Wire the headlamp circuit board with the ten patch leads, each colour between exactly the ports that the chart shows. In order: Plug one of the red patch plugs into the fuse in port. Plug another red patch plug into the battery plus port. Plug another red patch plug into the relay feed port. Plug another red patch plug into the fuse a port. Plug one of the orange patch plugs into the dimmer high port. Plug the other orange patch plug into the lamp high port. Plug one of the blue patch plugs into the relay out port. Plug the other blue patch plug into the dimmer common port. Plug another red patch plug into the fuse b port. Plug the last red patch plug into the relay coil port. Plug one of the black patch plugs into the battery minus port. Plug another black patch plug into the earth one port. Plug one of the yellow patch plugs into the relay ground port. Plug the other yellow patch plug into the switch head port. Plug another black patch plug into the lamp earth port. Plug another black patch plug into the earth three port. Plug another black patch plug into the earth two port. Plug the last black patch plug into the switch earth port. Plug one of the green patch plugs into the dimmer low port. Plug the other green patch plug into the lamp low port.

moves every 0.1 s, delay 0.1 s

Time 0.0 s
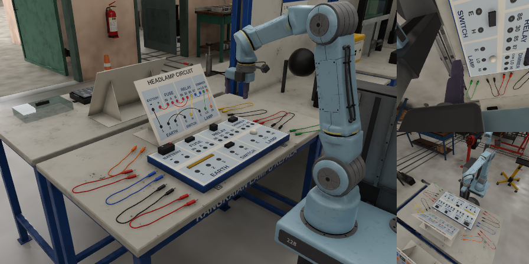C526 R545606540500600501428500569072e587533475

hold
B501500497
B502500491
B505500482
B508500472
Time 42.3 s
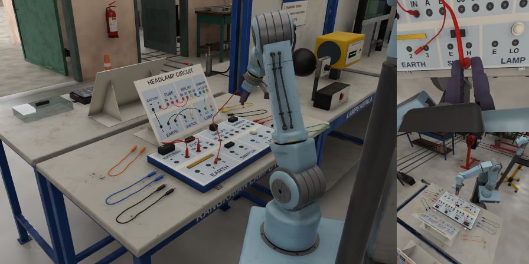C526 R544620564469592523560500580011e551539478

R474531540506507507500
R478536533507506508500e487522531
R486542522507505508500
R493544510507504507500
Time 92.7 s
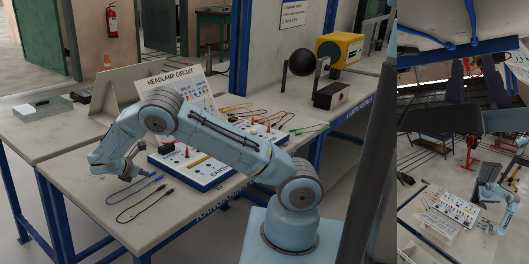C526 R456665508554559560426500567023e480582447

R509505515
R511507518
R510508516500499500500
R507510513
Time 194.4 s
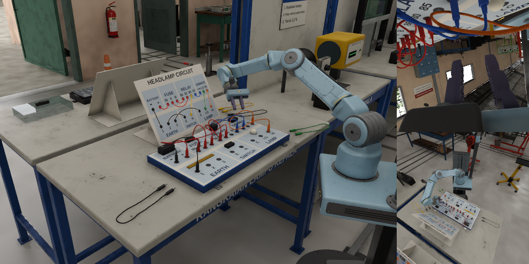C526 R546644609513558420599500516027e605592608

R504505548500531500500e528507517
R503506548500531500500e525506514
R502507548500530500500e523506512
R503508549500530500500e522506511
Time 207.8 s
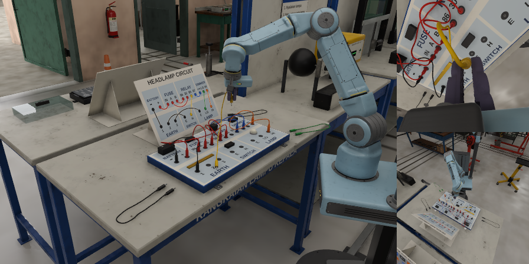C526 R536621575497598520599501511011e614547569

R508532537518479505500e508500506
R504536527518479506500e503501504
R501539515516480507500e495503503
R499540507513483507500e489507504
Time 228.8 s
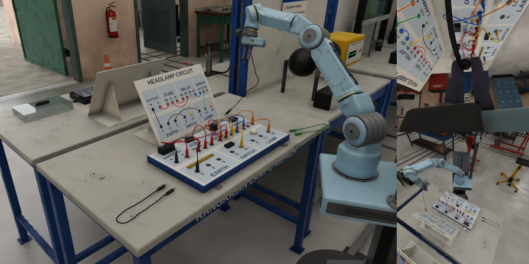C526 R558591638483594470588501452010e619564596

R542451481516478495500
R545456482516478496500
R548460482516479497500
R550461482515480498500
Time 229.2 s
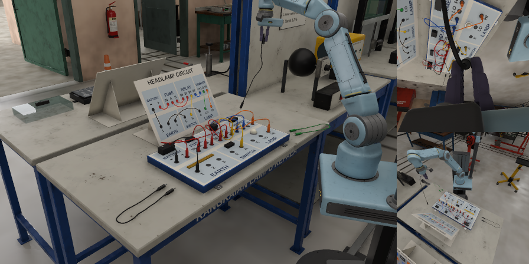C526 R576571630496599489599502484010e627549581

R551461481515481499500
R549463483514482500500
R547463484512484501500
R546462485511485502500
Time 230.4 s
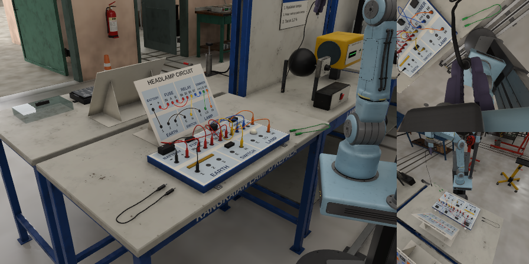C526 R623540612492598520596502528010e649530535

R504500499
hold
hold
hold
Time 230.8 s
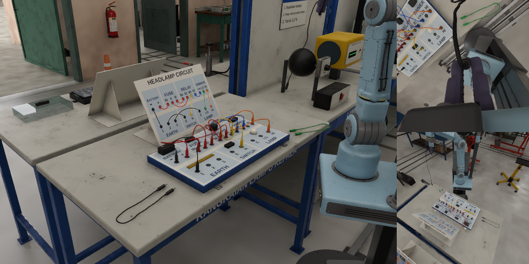C526 R625540611492598520596502528010e650530534

hold
B500501500
B502505500
B506511500
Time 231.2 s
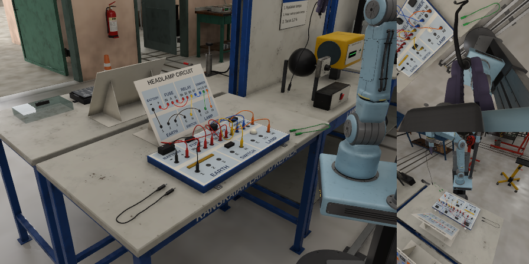C526 R625540611492598520596502528010e650530533

B510517500
B513524500
B515530500
B518535500
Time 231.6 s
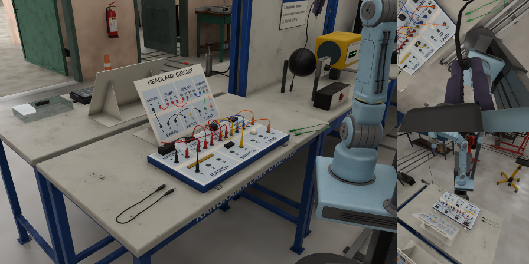C526 R618540604492598520596502528010e644530528

B522541500
B524545500
B527550499
B529554499
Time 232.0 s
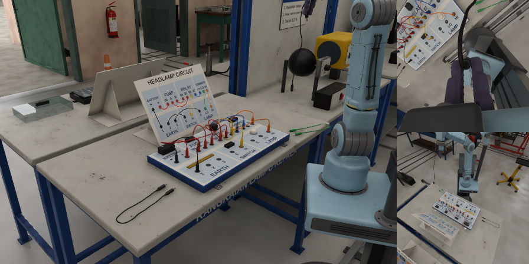C526 R603540589492598520596502528010e630530514

B529557500
B531559500
B532560500
B532561500
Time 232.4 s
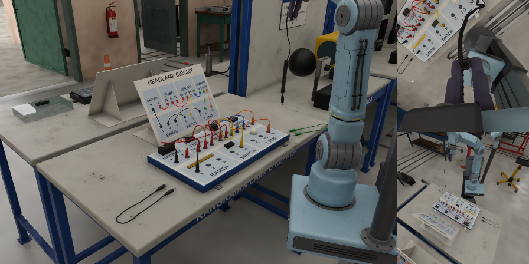C526 R583540568492598520596502528010e611530493

B533562500
B533562500
B533562500
B532561499
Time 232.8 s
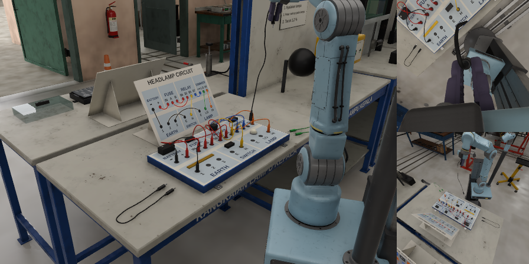C526 R562540546492598520596502528010e590530471

B531558499
B529555500
B527552500
B525546500
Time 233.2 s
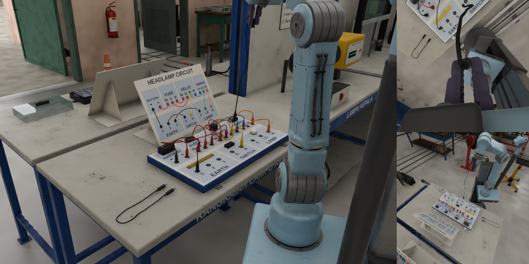C526 R542540525492598520596502528010e569530450

B522542500
B519537500
B517532500
B513526500
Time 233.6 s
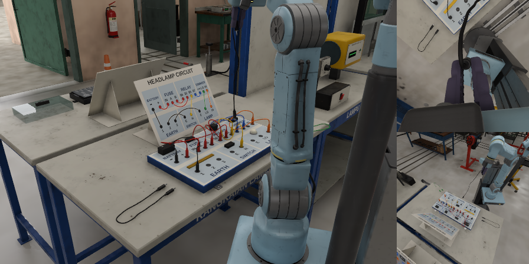C526 R528540510492598520596502528010e554530435

B510520500
B507513500
B504506500
hold
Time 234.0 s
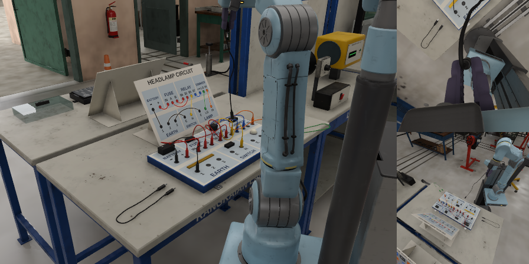C526 R522540504492598520596502528010e547530427

hold
hold
hold
hold
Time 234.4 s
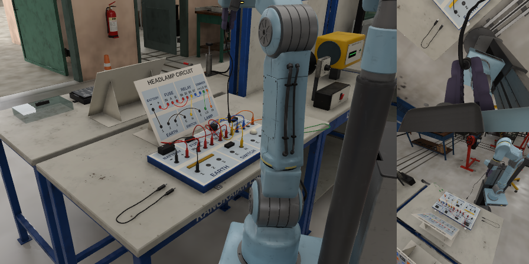C526 R522540504492598520596502528010e547530427

hold
hold
hold
hold
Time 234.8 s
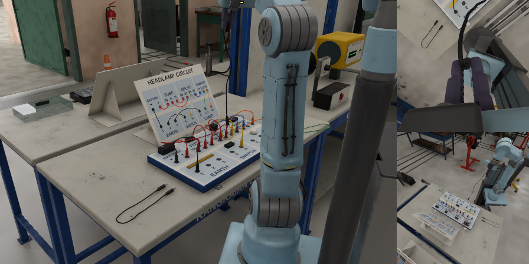C526 R522540504492598520596502528010e547530427

hold
hold
hold
hold
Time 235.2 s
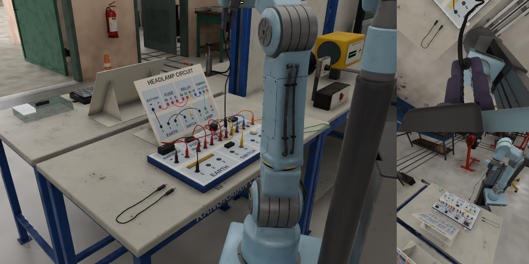C526 R522540504492598520596502528010e547530427

hold
hold
hold
hold
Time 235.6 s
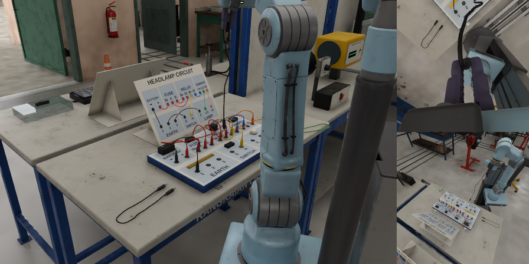C526 R522540504492598520596502528010e547530427

hold
R501509501
R501519501
R502530502
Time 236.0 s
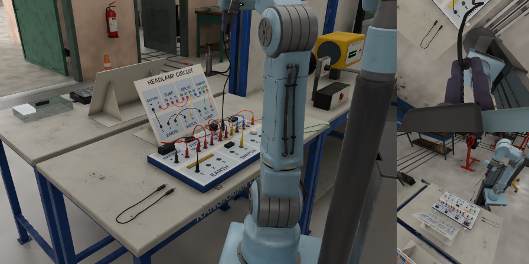C526 R523543505492598520596502528010e547530426

R502539503
R503548503
R504555503501500500500
R508557507502498501500
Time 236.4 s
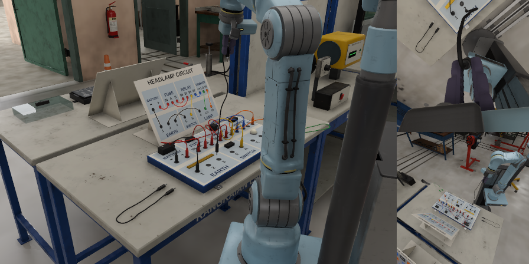C526 R524562506492598520596502528010e547530420

R513555513504496501500
R518551519505494501500
R521550523506492502500
R523549525507491503500
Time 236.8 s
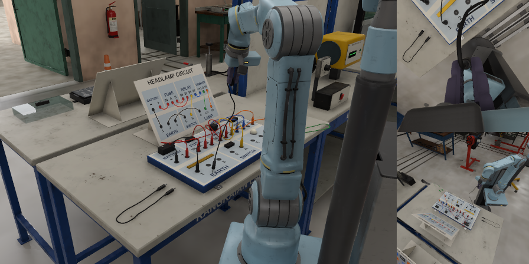C526 R530586512488596524593502536010e548530420

R523547525508490503500
R523545529508490503500
R523541534507490503500
R523534541506492503500
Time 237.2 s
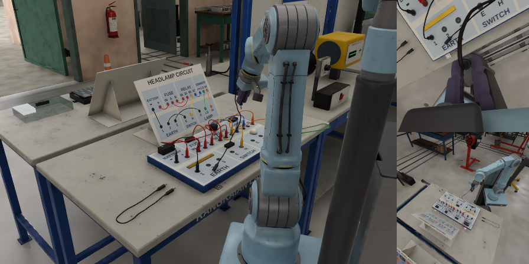C526 R539606525479593532587503550010e550530431

R522527547505494503500e516511551
R521522550504494502500
R523520553504495502500
R521520554504495502500
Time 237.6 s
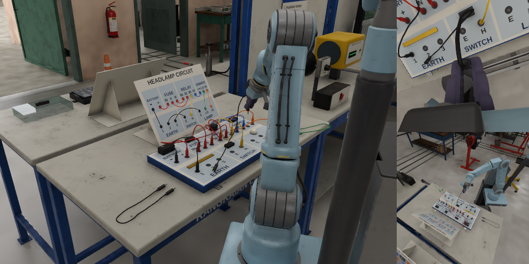C526 R549618545473590535581502558010e556535452

R521521554504495503500
R520523553504495503500
R519528549504494503500
R513539534504493504500
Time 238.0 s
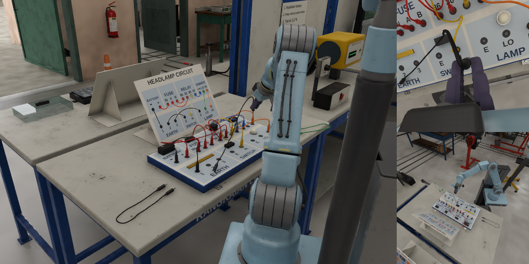C526 R557628567467587537576502564010e565546474

R508548520505493504500
R504548510504494503500
R501544504503496502500
R499533501
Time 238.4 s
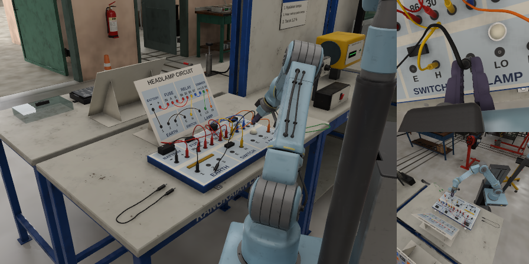C526 R560648575459583537570503572010e576560488

R500525500
R500513500
hold
hold
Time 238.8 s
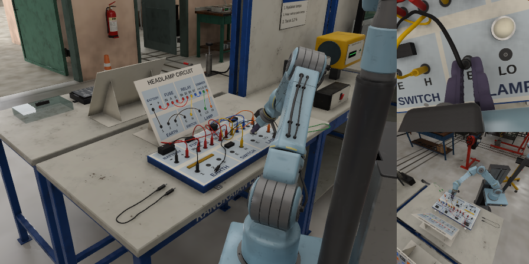C526 R560657575458583538569502572010e580565492

hold
R500500500
hold
R501500501
hold
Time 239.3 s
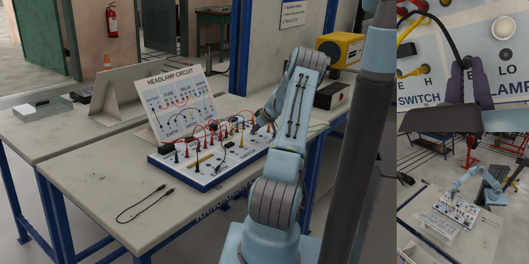C526 R560657575458583538569502572010e580565492

hold
hold
R500503498
R500506496
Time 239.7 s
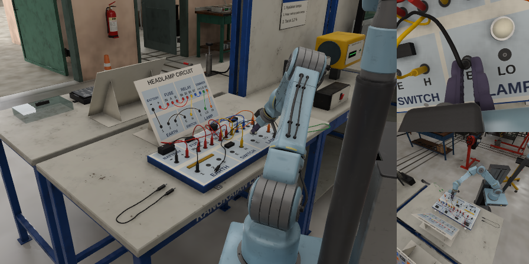C526 R560657576458583538569502572010e580566492

R500509497
R500511499
R500511500
R500509500
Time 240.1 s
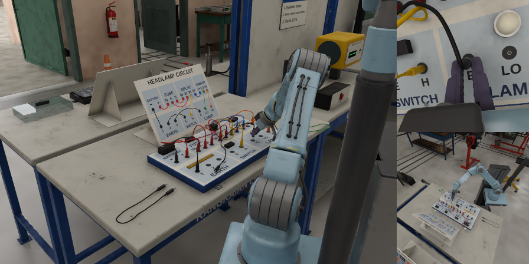C526 R560660575458583538569502572010e582567493

R500505500
hold
hold
R500506500
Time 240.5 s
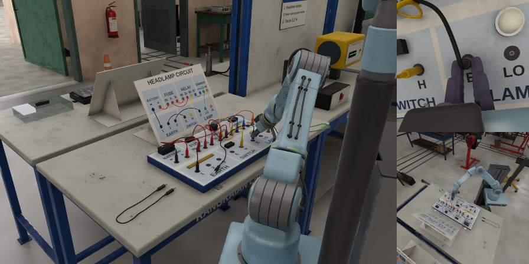C526 R560662575458582538569502572010e582568493

R500510500
R500511500
R500511500
R500511500
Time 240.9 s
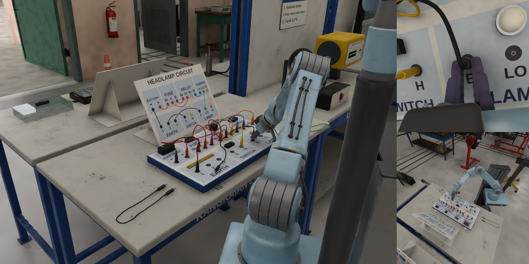C526 R560664575458582539569501572010e583569494

hold
R500504500
R500501500
hold
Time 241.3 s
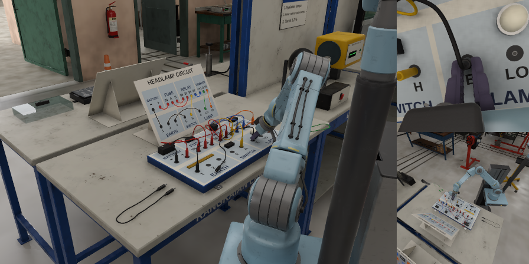C526 R560665575458582538569502572010e584570494

hold
R500501500499500500510
R500501500499500500507
hold
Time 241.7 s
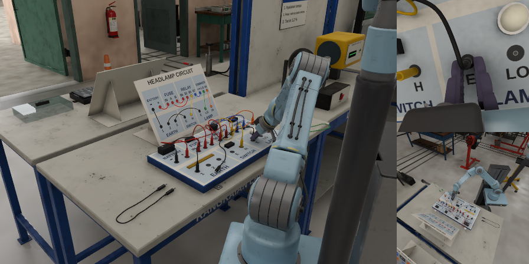C526 R560665575458582538569502572018e583570494

hold
R501499499
R501496497
R502489495
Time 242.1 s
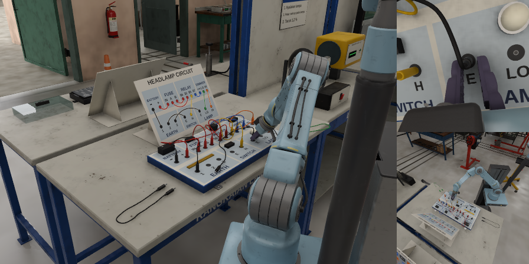C526 R560665574458583537569502572018e583570494

R503479493
R503471488496503496500
R501465481490509491500
R494466478486513488500
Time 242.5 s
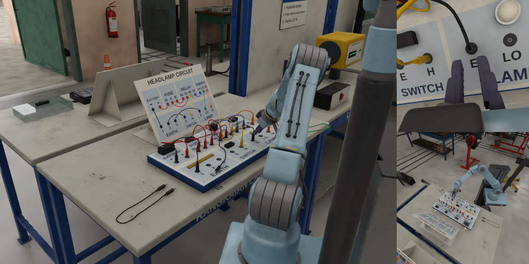C526 R562655570463586535572503569018e579562489

R491471477484515487500
R487478477482516487500
R483482475480518488500
R479486473479518488505
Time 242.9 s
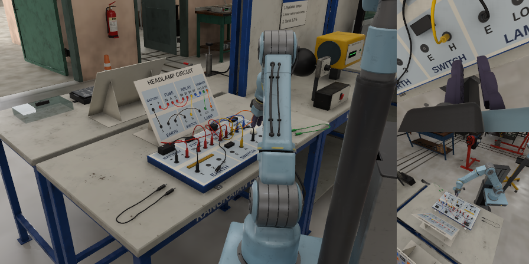C526 R558643559486597519587503550018e556551483

R477490472477518489500
R476494473476518491500
R475498474476518493500
R473500474475518495500
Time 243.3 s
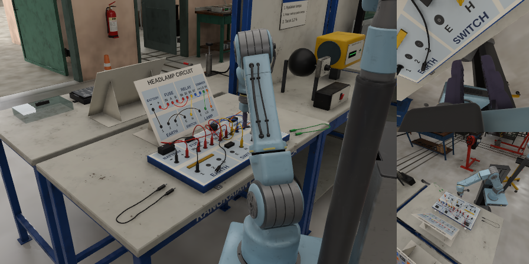C526 R548638547501599487597502522023e540551482

R472503474475518497500
R471506474475518499500
R471509476475518501500
R470514476474519502500
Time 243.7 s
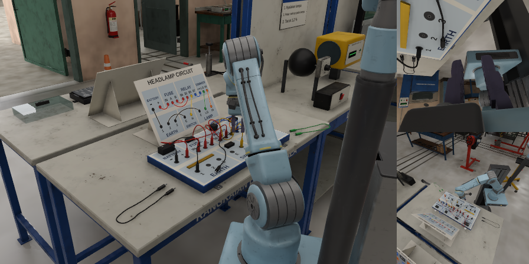C526 R536640536496588454600501494023e533557488

R471519478475518504500
R473525481477517506500
R479530485480515506500
R485530489485511505500
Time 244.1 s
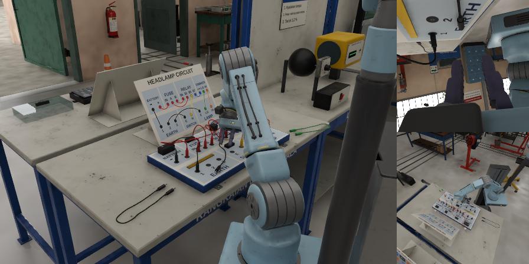C526 R524649527476567430595500468023e531566497

R492527494493506503500
R497518498
hold
hold
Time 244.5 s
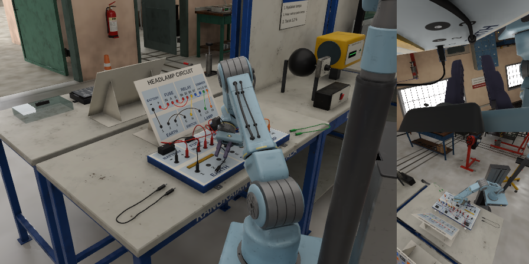C526 R520658525468559426592500461023e531575503

R500500500
hold
R499502496
R497504489500501500500
R496506484
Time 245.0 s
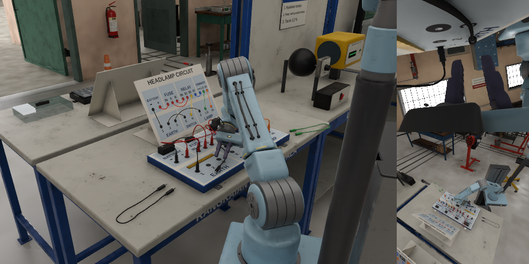C526 R520659525468559426592500461023e530575503

R496508482500501500500
R496510485
R497511489500501500500
R499511494
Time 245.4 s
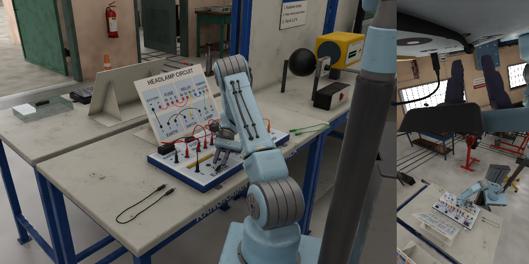C526 R519662518467559426591501459023e527573501

R500508498
R500505499
hold
R500502500500500500478
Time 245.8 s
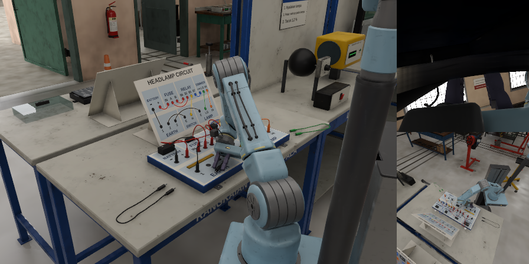C526 R518665516466559426591501459022e527575502

hold
hold
R498502500
hold
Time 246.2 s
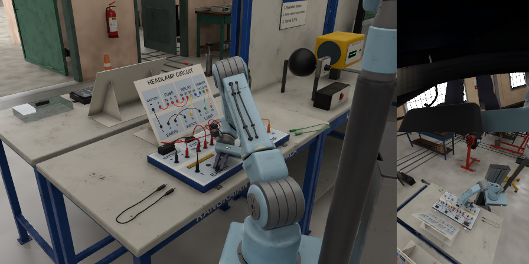C526 R519665516467558426591500459012e527575502

hold
hold
hold
R499495500501497500500
R500489501501492500500
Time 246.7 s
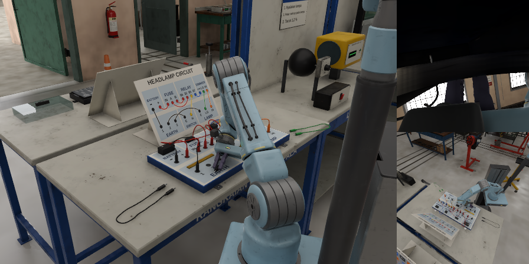C526 R519665516467559426591500459010e527575502

R503485502502483499500
R505485503503475499500
R506487504505472500500
R506489505507471500500
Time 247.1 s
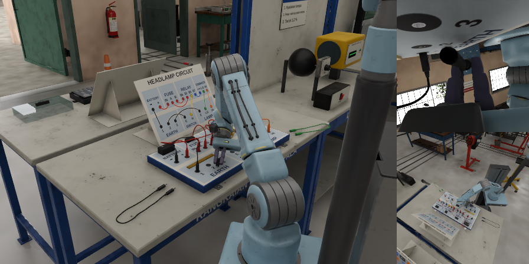C526 R520660517486561422598500482011e525572499

R506490507509472500500
R505491508511472501500
R505492509513473504500
R504494509515475506500
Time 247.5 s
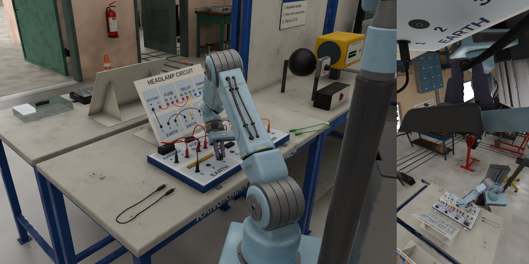C526 R522655520517571432597500525011e521567494

R503495510517477508500
R503495511518478510500
R502496511519481513500
R500497511519483516500
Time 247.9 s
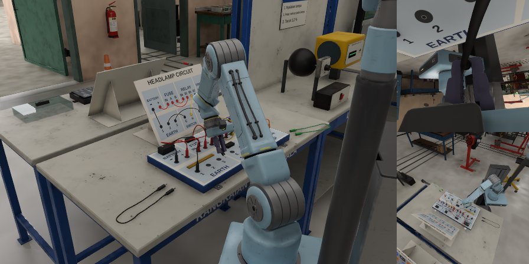C526 R524653524528587460581501558011e522557484

R499498510519485518500
R499498510519487520500
R499498510518490521500
R499500509517493522500
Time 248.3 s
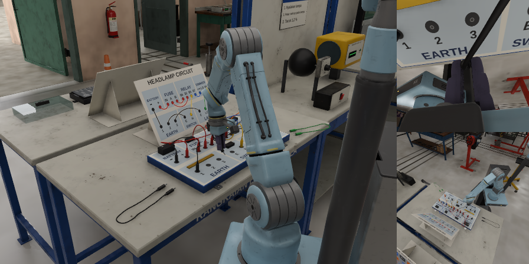C526 R524652529509599491564501577011e532547475

R498501508515494521500
R499501507514496520500e536496498
R499502505512497518500e534500501
R499502504511498517500e538503504
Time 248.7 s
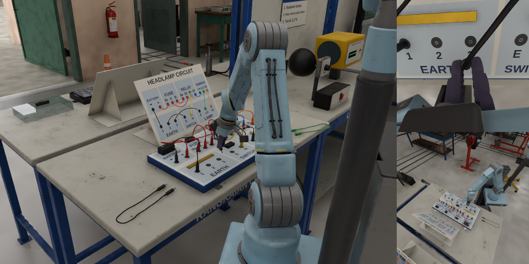C526 R523653532478597513555501583011e547544472

R499503504509499516500e542507507
R499504504508499515500e547512509
R499505503507500512500e544514509
R500506501504500507500e531512508
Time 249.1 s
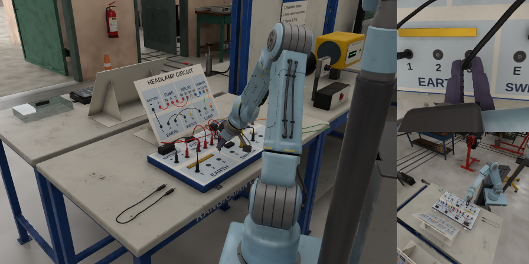C526 R522654534456586526552501585011e564547475

R500506501e517509507
R500503501e507504504
R500501500e502501501
hold
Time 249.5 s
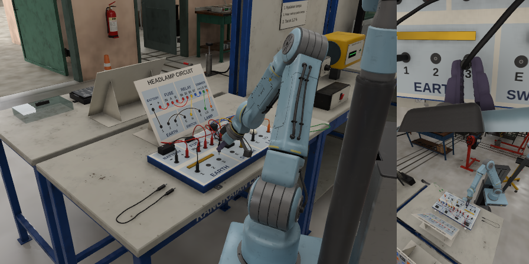C526 R522656534451582529552501585011e573550477

hold
R500502500
R499506500
R500510500
